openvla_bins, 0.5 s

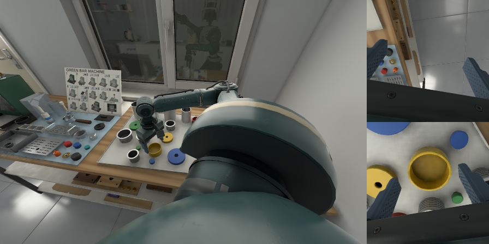R -137 104 577, 0 76 65, -59 52 -61, 84. L -405 54 194, 0 77 64, -50 56 -66, 110. Base. Head -60 40. Camera 518, 0 -77 -64

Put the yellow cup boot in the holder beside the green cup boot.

124 148 147 128 128 128 194 128 128 128 128 128 128 255 128 128 128 128 128
